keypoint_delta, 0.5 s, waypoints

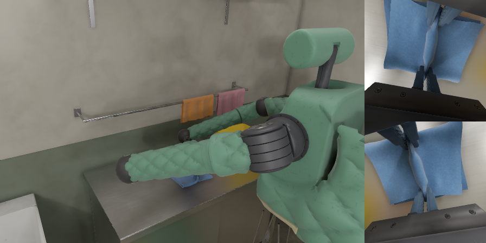R 43 917 1402, 4 100 -6, -84 0 -54, 9. L 106 915 1313, -4 100 6, 84 0 54, 9. Base. Camera 948, 1 40 92, 100 -3 0

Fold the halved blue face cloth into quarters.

R496440497497500496505500501 L495442498497499495505499501 B500500501
